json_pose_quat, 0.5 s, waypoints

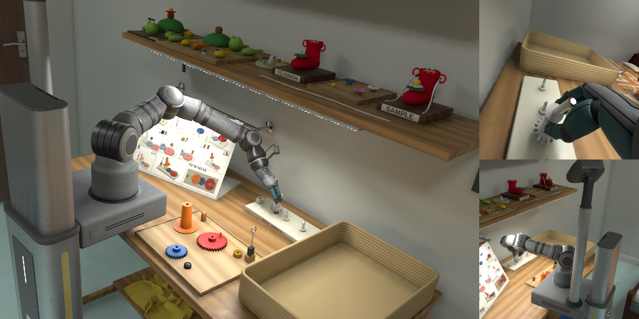R 537 -240 80, 32 -28 -91, -62 -79 2, 17, tips 13 23 104, 20 54 105, 6 53 105. Base. Camera -587 -1003 811, 70 59 -41, 67 -73 10
{"arm": {"position": [0.537, -0.240, 0.080], "rotation": [0.080, 0.923, -0.317, 0.201], "gripper": 0.017, "thumb": [0.013, 0.023, 0.104], "index": [0.020, 0.054, 0.105], "middle": [0.006, 0.053, 0.105]}, "base": [0.000, 0.000, 0.000]}

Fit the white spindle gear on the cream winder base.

{"arm": {"position": [0.536, -0.240, 0.068], "gripper": 0.002, "thumb": [0.015, 0.037, 0.101], "index": [0.019, 0.045, 0.103], "middle": [0.006, 0.048, 0.104]}}
